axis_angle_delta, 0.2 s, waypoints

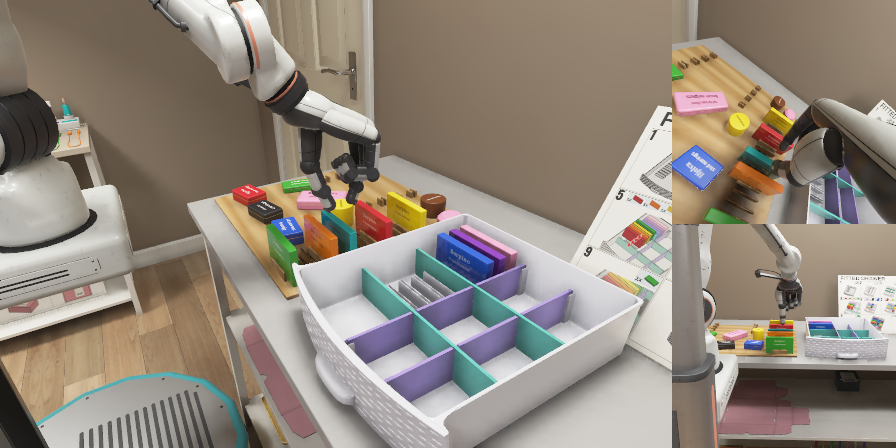R 520 -246 122, 3 0 -100, 100 0 3, 8, tips 21 45 177, 22 88 178, 9 62 105, -14 57 94, -30 55 85. Base. Camera 214 -832 406, 40 80 -45, 88 -47 -5

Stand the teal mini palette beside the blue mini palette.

position: -0.4 0.7 -1.6; rotation: 0.67 0.66 0.34 0.7; thumb: 0.0 0.0 0.0; index: 0.0 0.1 0.0; middle: 0.0 0.0 0.0; ring: 0.0 0.0 -0.1; little: 0.0 0.0 0.0
base: 0.0 0.0 0.0
